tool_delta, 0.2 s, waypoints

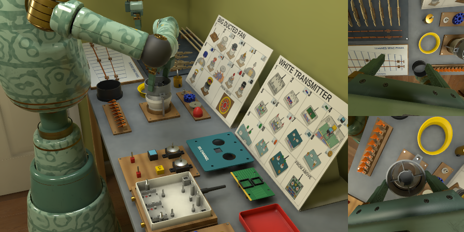R -83 741 1559, -18 98 9, 47 1 88, 94. L -163 634 1832, 1 100 0, 5 0 -100, 108. Base. Camera 859, -2 49 87, 100 3 0

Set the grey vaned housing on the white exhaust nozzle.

R500499499499499501494 L500500500
